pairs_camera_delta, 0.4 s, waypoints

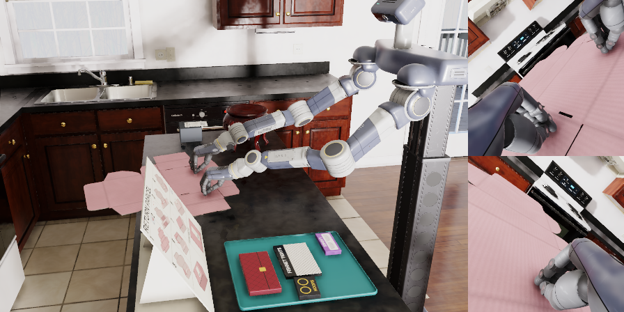R -157 62 1829, -33 88 33, -94 -29 -19, 0, tips 13 47 121, 22 49 125, 3 52 125, -12 51 122, -27 53 109. L -95 132 1652, -37 82 43, 89 45 -7, 0, tips 11 -50 119, 20 -47 124, 2 -53 126, -12 -51 122, -27 -53 110. Base. Camera 750, -2 -93 -37

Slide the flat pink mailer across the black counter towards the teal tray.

R: position x=+48 y=+20 z=-28 rotation rx=-0.2 ry=-2.4 rz=-3.0 thumb thumb_x=+2 thumb_y=+7 thumb_z=-3 index index_x=-1 index_y=-6 index_z=-3 middle middle_x=+1 middle_y=-5 middle_z=-2 ring ring_x=+0 ring_y=+0 ring_z=+0 little little_x=+0 little_y=+1 little_z=+0 | L: position x=+48 y=+21 z=-30 rotation rx=-0.4 ry=+0.0 rz=-2.2 grip=+1 thumb thumb_x=+6 thumb_y=-22 thumb_z=-11 index index_x=-1 index_y=+14 index_z=-7 middle middle_x=+3 middle_y=+12 middle_z=-5 ring ring_x=+0 ring_y=+0 ring_z=+0 little little_x=-1 little_y=+0 little_z=+0 | base forward=+0 left=+0 turn_left=+0.1
